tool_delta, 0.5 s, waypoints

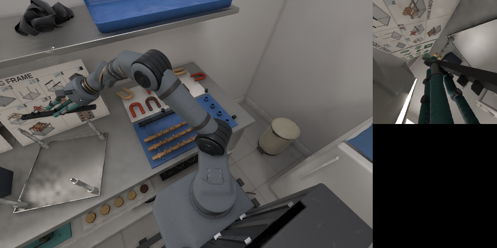R -548 474 420, -87 46 -18, 45 89 9, 26. Base. Camera 668, 0 81 59, 100 0 0

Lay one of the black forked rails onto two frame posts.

R456489522500501499489 B500500500
